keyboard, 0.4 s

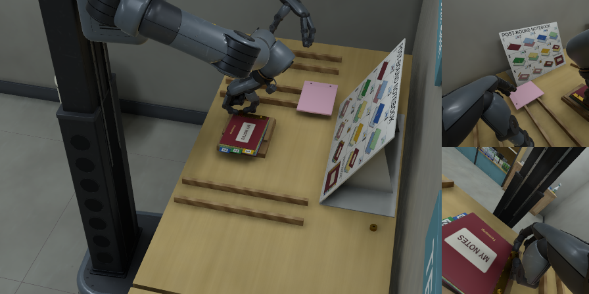R 34 1243 1517, 1 100 -1, -97 1 23, 3, tips 14 32 107, 25 58 109, 6 44 69, -13 40 61. L 185 1129 1736, -25 88 -41, -90 -5 43, 96, tips 17 12 122, 29 -105 124, 6 -107 125, -18 -107 121. Base. Camera 1288, -1 67 74, 100 2 0

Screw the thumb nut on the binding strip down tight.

R> d4 f2 s3 i1 e42 l1 x3 thumb 1 0 -1 index 0 0 -1 middle 0 0 -3 ring 0 1 -2
